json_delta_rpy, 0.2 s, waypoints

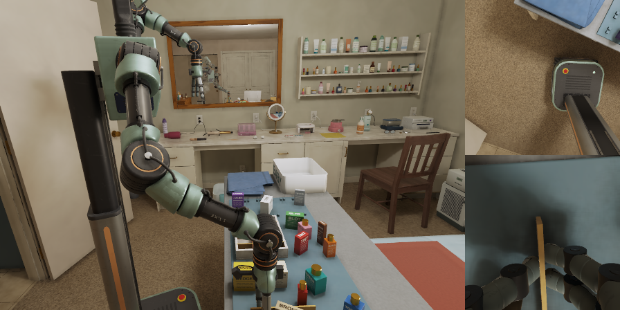R 287 -567 41, 0 0 -100, 35 94 0, 0, tips 0 -8 145, 12 7 146, -12 7 147. L 374 322 542, 0 0 -100, 0 -100 0, 126, tips 0 75 145, 12 -74 147, -12 -74 147. Base. Camera 35 -1016 633, 35 89 -30, 93 -37 -3

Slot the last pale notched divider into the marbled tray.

{"right": {"position": {"x": -0.1, "y": -0.2, "z": 1.5}, "thumb": {"thumb_x": 0.0, "thumb_y": 30.1, "thumb_z": -20.3}, "index": {"index_x": 0.0, "index_y": -24.8, "index_z": -13.7}, "middle": {"middle_x": 0.0, "middle_y": -26.0, "middle_z": -15.0}}, "left": {"position": {"x": 0.2, "y": 0.1, "z": -0.1}, "rotation": {"roll": 0.0, "pitch": -0.1, "yaw": 0.0}}, "base": {"forward": 0.0, "left": -0.1, "turn_left": 0.0}}
